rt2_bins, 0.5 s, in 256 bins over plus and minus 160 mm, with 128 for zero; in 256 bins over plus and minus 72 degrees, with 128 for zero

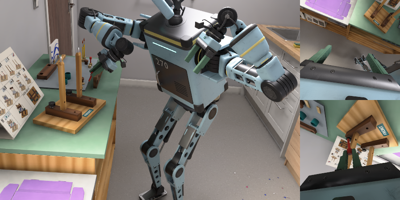R 440 -194 191, 58 -42 -69, 12 89 -44, 14. L 309 320 385, 43 -26 -86, -51 -86 0, 110. Base. Camera 1147 1027 765, -60 -66 -45, -77 64 8

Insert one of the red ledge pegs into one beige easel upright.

0 132 181 129 100 136 150 255 128 128 128 128 128 128 0 128 128 128
